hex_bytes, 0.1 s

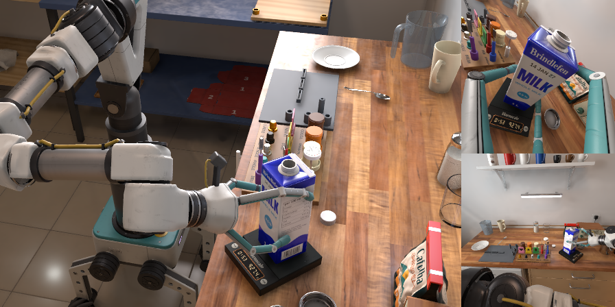R 105 714 712, 79 44 43, 48 0 -88, 97, tips 0 -53 199, 48 29 199, -48 28 199. Base. Camera 1770, 0 63 77, 100 0 0

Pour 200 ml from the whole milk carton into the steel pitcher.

8008008008008008007608008008007F07FD800800800800800800800
